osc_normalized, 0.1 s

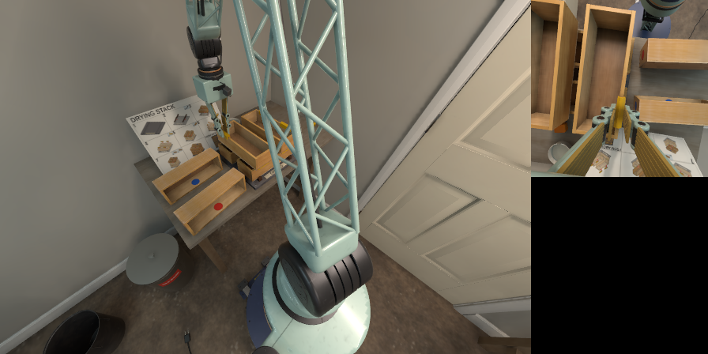R 678 -187 201, 0 0 -100, 1 100 0, 17. Base. Camera 36 156 690, 47 -45 -76, -69 -72 0

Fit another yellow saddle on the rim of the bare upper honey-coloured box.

[0.001, -0.001, -0.006, 0.000, 0.000, 0.000, 0.87, 0.000, 0.000, 0.000]
